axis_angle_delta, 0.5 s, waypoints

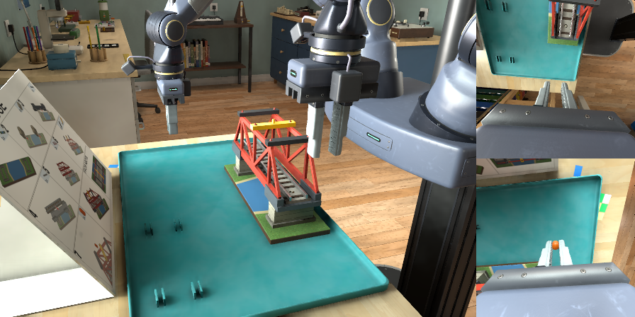R 554 -186 115, 0 0 -100, 0 -100 0, 13. L 397 244 225, 0 0 -100, -100 0 0, 22. Base. Camera 667 700 444, -27 -87 -42, -96 29 1

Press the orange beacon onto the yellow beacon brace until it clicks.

right position: -11.3 12.1 9.0; rotation: 0.43 0.90 0.03 0.3; gripper: 0.0
left position: 0.0 0.0 0.0
base: 0.0 0.0 0.0
